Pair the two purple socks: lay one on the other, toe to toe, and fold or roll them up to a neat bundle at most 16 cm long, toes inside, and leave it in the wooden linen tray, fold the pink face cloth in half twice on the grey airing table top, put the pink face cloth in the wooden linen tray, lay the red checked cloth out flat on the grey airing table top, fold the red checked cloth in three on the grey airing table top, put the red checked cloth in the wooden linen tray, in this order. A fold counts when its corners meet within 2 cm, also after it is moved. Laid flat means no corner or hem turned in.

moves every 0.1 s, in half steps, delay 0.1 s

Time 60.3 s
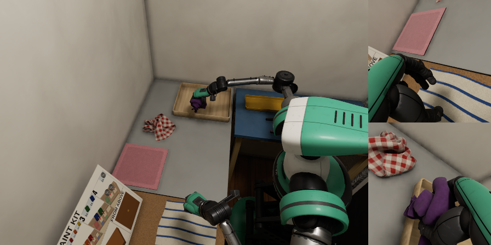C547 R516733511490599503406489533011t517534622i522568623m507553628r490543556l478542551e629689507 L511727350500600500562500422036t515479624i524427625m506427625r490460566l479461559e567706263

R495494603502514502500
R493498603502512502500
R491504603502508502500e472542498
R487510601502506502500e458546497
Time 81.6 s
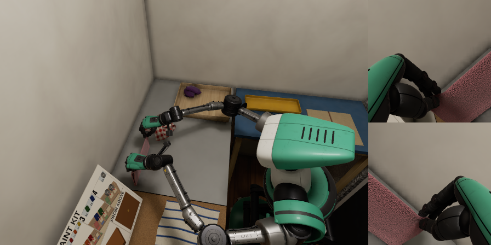C547 R447728449465594507406465500000t516538625i524551626m505551625r490543556l478542550e560711485 L439729399465593507587535466000t515462625i525448626m508448625r490457556l478459551e520708317

R506486500503500510500 L506486498
L502496498500500502500
hold
hold
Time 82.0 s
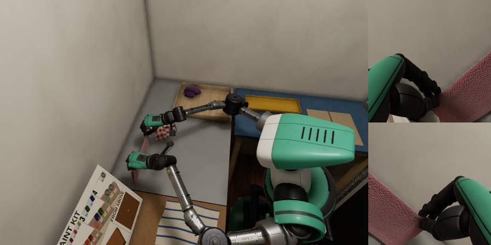C547 R448725449460591508409460500000t516538625i524551626m505551625r490543556l478542550e562711487 L440726399460591508585540466000t515462625i525448626m508448625r490457556l478459551e521708314

L500500500
hold
R508514499500498502500 L508514497500500504500
R522536496501498508500 L520536495501500510500
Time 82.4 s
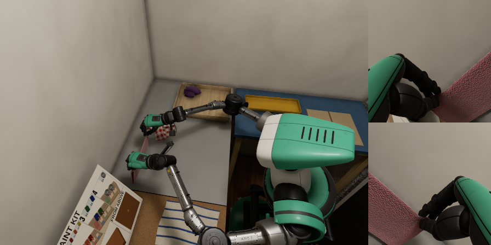C547 R448726449460591508409459499000t516538625i524551626m505551625r490543556l478542550e562711487 L440726399460591508585541467000t515462625i525448626m508448625r490457556l478459551e521708314

R538546493503498512500 L536548493503500512500
R550542492503500510500 L549544490503500510500e511524459
R559534490501500508500 L559536488501500508500e513518459
R565528487500500506500 L563530485500500506500e513518461
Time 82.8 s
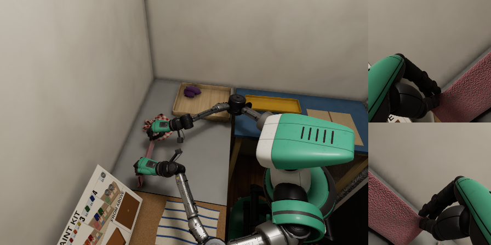C547 R456734448453588508412453498000t516538625i524551626m505551625r490543556l478542550e569716493 L448735398452587509581548467000t515462625i525448626m508448625r490457556l478459551e523714307

R565530489500500504500 L563530487500500504500e514518465
R563536489502500504500 L559536488500500504500e514518471
R559538490 L557540488
R559540490500500502500 L557542488500500502500
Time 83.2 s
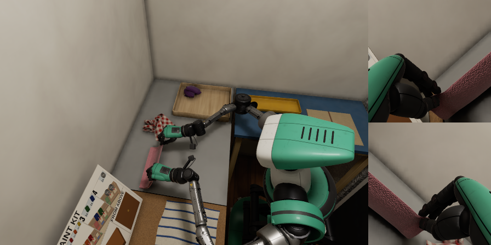C547 R470741445449586509414449498000t516538625i524551626m505551625r490543556l478542550e578720498 L461742395449585510579551467000t515462625i525448626m508448625r490457556l478459551e526718300

R559542490 L555542488
R557542490500500502500e535506516 L555542488498500502500
R556540492 L555542490
R554538492 L551540490
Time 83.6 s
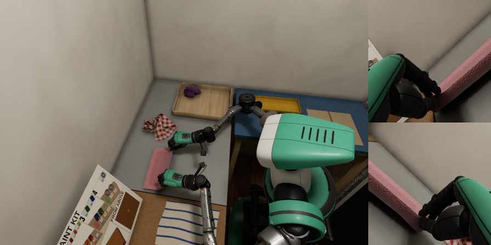C547 R482750443448585509415448498000t516538625i524551626m505551625r490543556l478542550e586723502 L474751393447584510578553467000t515462625i525448626m508448625r490457556l478459551e529723295

R546534493 L543534491500500500500e507512489
R536528495 L533528492e505508492
R522520496 L520518495e504506496
hold
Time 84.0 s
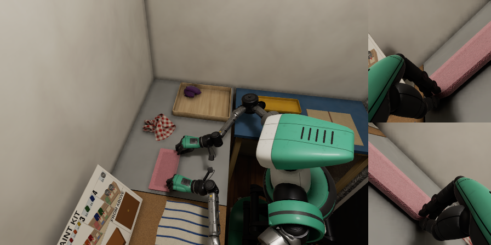C547 R491757441448585509415448498000t516538625i524551626m505551625r490543556l478542550e592725504 L482758391447584510578553467000t515462625i525448626m508448625r490457556l478459551e530726292

L502502500
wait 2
Rt503531485i495484493m500488492r500499501l500500501 Lt504469485i495516493m497512492r499500501
R498498500t501513494i499498498m500500497r500500503l501499503 L498498500t502486494i498503498m498501497r499500503l501502502
R496498500t499494498i499511500m502513500r500498508l501498507 L496496502t501505499i499489500m500488500r500502508l501502505
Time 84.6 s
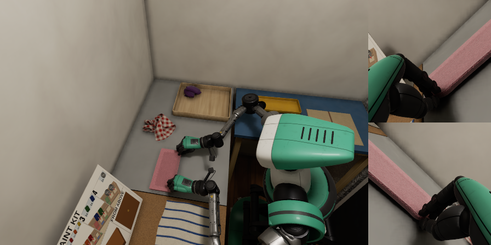C547 R492757441448585509415448498000t516538625i525551626m504550625r490543556l478542551e592725504 L483758391447584510578553467000t515462625i525448626m507448625r490457556l478459551e531727292

R494496500t498488499i498515500m503517502r500498508l501498505 L494496502t501511499i500486500m502486500r500502505l501502507
R494496500t498485500i499516499m503518502r500498506 L494496502t501514500i499483500m501486501r500501503l500501506
R494494498t499490501i499509499m501509501r500499503l500500502 L496494502t500510500i499491499m500493500r500500502
R496496500i499503499m501503500l500500502 L496494502t500504500i499498499m500498500r500500502
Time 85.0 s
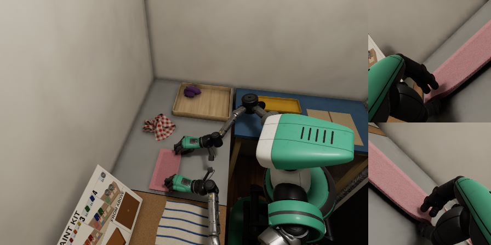C547 R491757441448585509415448498019t515530623i525565626m506565625r490541564l479540557e592725504 L482758391448585510579553467021t515471624i524435626m507434625r490459562l479461558e530727293

R496498500t500496501i499499500m500499500r500500501 L496496502m500501500r500500502
R494498500t500497501l500500501 L494496502t500499500r500500502
R494496500t500496501i500501500m500501500l500500501 L494496500t500501500i500499500m500499500
R494486500502500496500i500501500 L496486500498500494500r500501501
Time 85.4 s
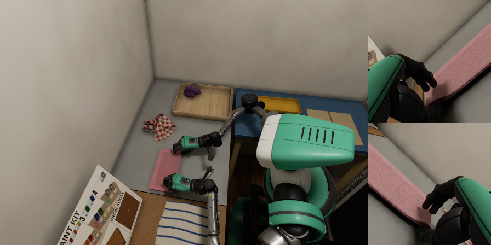C547 R490756441448585509414448498027t515525624i524568625m507568625r490540566l478540558e591725504 L481757392447585510578553467027t515475624i523432625m506432625r490459565l479461559e530726293

R496470500501500488500 L498470500495500486500i500498500m500498500
R496454498500498478500t500498500i500503500m500503500 L498454502490502479500t500503500i500497500m500497500
R492448499500494472500t500501499i500501500m500501500 L498446502488506475500t500501500i500498500m500498500
R488456499500484474500t500498499i500503500m500503500 L498454504490516475500t500503500i500497500m500497500e494458502
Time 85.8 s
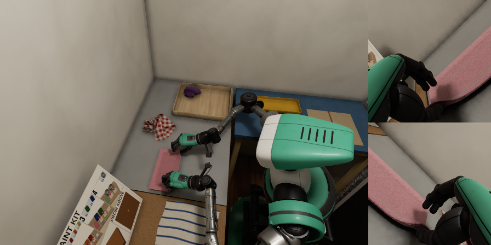C547 R489751441456589509410456497032t515522625i524569625m507570625r490540566l478540559e588722503 L480752392455589507583544465031t515476624i523430625m507430625r490460566l479461559e528722294

R484472499501474480500t501500500i500501500m500501500 L500472506493526480500i500499500m500499500
R480484499499468486500t500497500i500503500m500503500 L500484504495532486500t500503500i500497500m500497500
R478492500497466488500t500499500i500501500m500501500 L500494504497534488500i500499500m500499500
R476494500499466488500t500497500i500503500m500503500e490486497 L498494504497534488500t500503500i500497500m500497500
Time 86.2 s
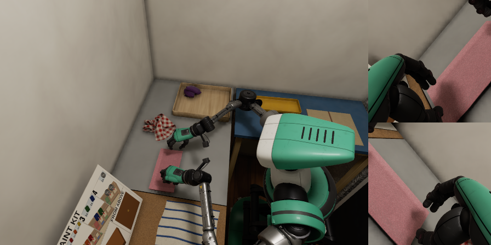C547 R486744441470595504406471481035t515521624i524572625m507572625r490540566l478540559e585717502 L481745393470595507581529448036t515479624i523428625m507428625r490460566l479461559e528716293

R476494500501464490500t500499500i500501500m500501500 L498494506497534490500t500501500i500499500m500499500
R478496498501464490500t500497500i500503500m500503500 L500494506497536490500t500502500i500498500m500498500
R478498498501466490500t500499500i500501500m500501500 L500496504495536490500
R478496498501466490500t500497500i500503500m500503500 L500494506493534490500t500503501i500498500m500497500
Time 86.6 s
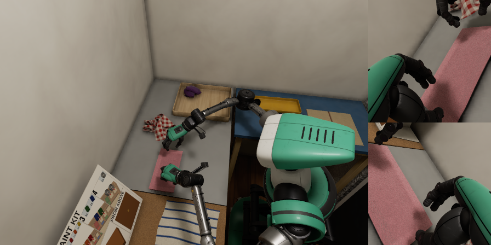C547 R481743440478598497412479457040t515519624i524574625m507574625r490540566l478540559e581715501 L481744394481598511567521428040t515481624i523425625m507425625r490460566l479461559e530715291

R478496498503466490500t500499500i500501500m499501500 L500494506493534490500t500501501i500499500m500499500
R478494498503464490500t500497500i500503500m499503500 L500494506493536492500t500503500i500497500m500498500e491492515
R478494498505464490500t500499500i500501500m500501500 L501496508493536492500t501500500i500499500m499500500
R476496498505466492500t500497500i500503500m500503500 L501496508493534492500t500503500i500497500m500497500
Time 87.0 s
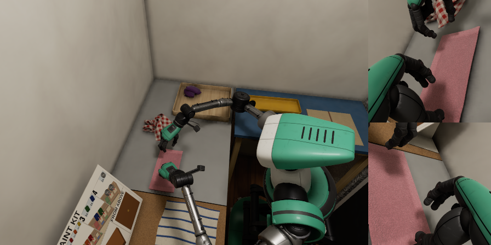C547 R476742440487599494425487435044t515517624i524577625m506577625r490540566l478540559e573715496 L481743395490599509547513413045t515483625i523423625m507423625r490460566l479461559e528713293

R476496498505466492500t500499500i500501500m501500500 L500496506491534493500t500501500i500499500m500499500
R478496498507466491500t500497500i500503500m500502500 L500494506492534495500t500503500i500497500m500497500
R478496496507466491500t500499500i500501500m500501500 L503494508492536495500t500501500i501500500m500499500
R479500483508466493500t500497500i500502500m500503500 L505500518492536497500t500502500i500498500m500498500
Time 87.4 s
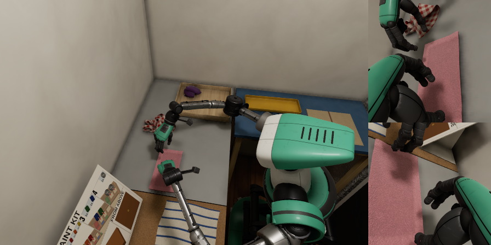C547 R471742439495600496444494417049t515515624i524579625m507579625r490540566l478540559e562714487 L481743397497600505523506403049t515485624i523421625m506421625r490460566l479461559e525713299

R480506469506464496500m500502500e451482435 L506506534492534497500e482494555
R481514451504466498500e455486431 L510514553494532498500e480496564
R483520433502470500500e459494431 L513520569498530500500t500501500i500499500m500499500e483502573
R487524431502476500500 L513522569500526500500
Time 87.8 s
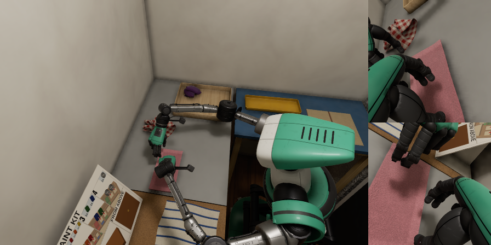C547 R467743433500600500467500406053t515512624i524581625m507581625r490540566l478540559e552711473 L482744404500600500498500400052t515487624i523419625m506419625r490460566l479461559e522713311

R490518441502482500500 L512518557500520500500
R495512462500488500500 L509512537500512502500
R499504484
hold
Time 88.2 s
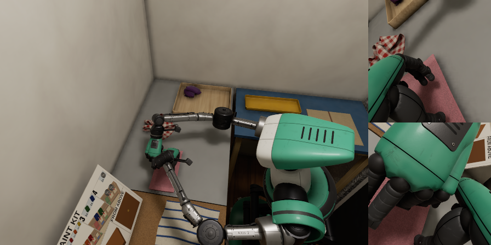C547 R464747421500600500482501402054t515512624i524581625m507581625r490540566l478540559e546711461 L485748416500600500482500402053t515487624i524419625m506419625r490460566l479461559e520714324

hold
R498502500 L500502498
R496512494 L498518494
R495526488 L495532490
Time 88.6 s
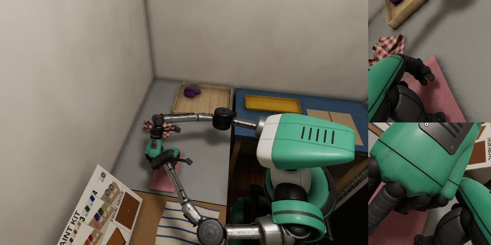C547 R464748420500600500482500402054t515512624i524581625m507581625r490540566l478540559e546711461 L485748416500600500482500402053t515487624i524419625m506419625r490460566l479461559e520714324

R495534490 L495538488
R496532494 L497538492
R498526496 L500530496
R500522498 L500522498
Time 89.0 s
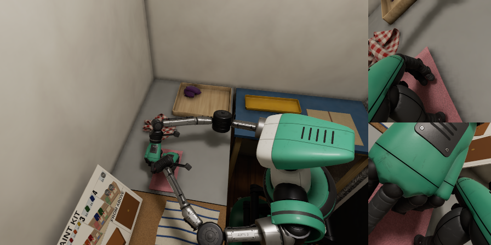C547 R463754418500600500482500402054t515512624i524581625m507581625r490540566l478540559e545714459 L484756414500600500482500402053t515487624i524419625m506419625r490460566l479461559e520718322

R502512500 L500512500
hold
L500500500
Rt501500500i500501500
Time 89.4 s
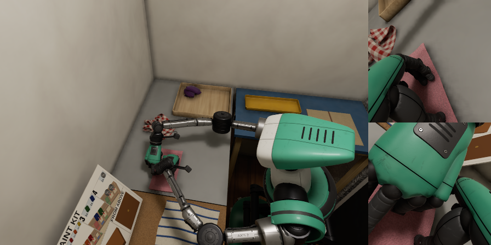C547 R463757418500600500482500402054t515512624i524581625m506581625r490540566l478540559e545715459 L484759414500600500482500402054t515488624i524419625m506419625r490460566l479461559e521720322

R500502500
R500504500 L500502500
R500506500 L500506500
R500506500 L500508500
R500508500t500503500i500497500m500497500 Lt500497500i500503500m500503500
